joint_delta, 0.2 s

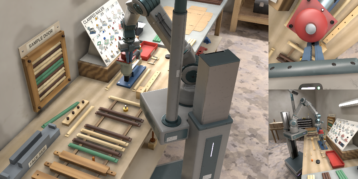R joints -69 32 -53 120 36 46 -8, 440 189 190, 0 0 -100, 5 -100 0, 7. Torso joints 533. Base. Camera -1114 655 1179, 77 -24 -59, -31 -95 -1

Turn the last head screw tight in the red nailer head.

R453540429498562533737493 B500500500
